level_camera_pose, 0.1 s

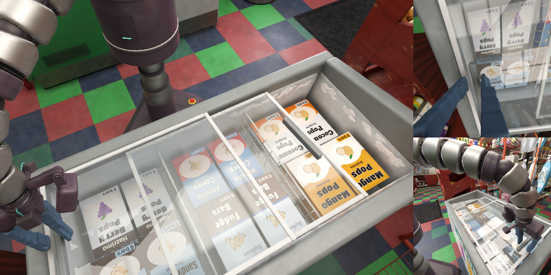R -364 712 113, 11 97 -22, 89 0 46, 38. Camera 1540, 0 87 49, 100 0 0
R409678278511597478589500546038

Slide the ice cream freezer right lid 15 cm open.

R409678278511597478589500546012
